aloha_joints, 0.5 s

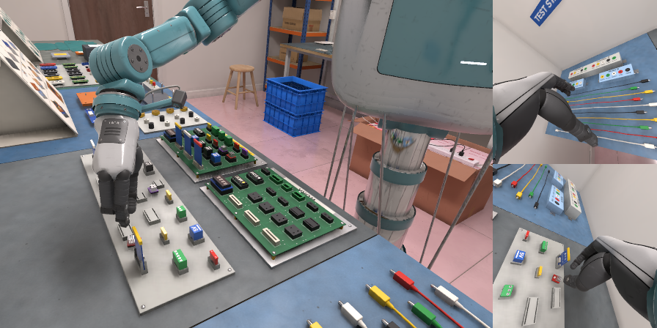R joints 27 47 -28 73 72 -46 -31, 518 -381 67, 4 3 -100, 89 46 5, 8, tips 15 30 124, 15 63 125, 7 44 74. L joints 71 32 -64 114 42 -98 67, 491 113 307, 0 0 -100, -100 0 0, 96, tips 15 12 123, 21 -106 124, 4 -106 125. Torso joints 427. Base. Camera 801 -82 356, -82 -33 -47, -40 91 5
[1.241, 0.551, -1.114, 1.982, 0.732, -1.704, 1.164, 1.00, 0.015, 0.012, 0.123, 0.021, -0.106, 0.124, 0.004, -0.106, 0.125, 0.468, 0.815, -0.490, 1.271, 1.249, -0.798, -0.544, 0.09, 0.015, 0.030, 0.124, 0.015, 0.063, 0.125, 0.007, 0.044, 0.074, 0.427, 0.000, 0.000, 0.000]

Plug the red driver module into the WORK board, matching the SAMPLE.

[1.241, 0.551, -1.114, 1.982, 0.733, -1.704, 1.164, 1.00, 0.015, 0.012, 0.123, 0.021, -0.106, 0.124, 0.004, -0.106, 0.125, 0.468, 0.773, -0.493, 1.186, 1.279, -0.765, -0.638, 0.09, 0.015, 0.030, 0.124, 0.015, 0.064, 0.125, 0.006, 0.044, 0.074, 0.427, 0.000, 0.000, 0.000]
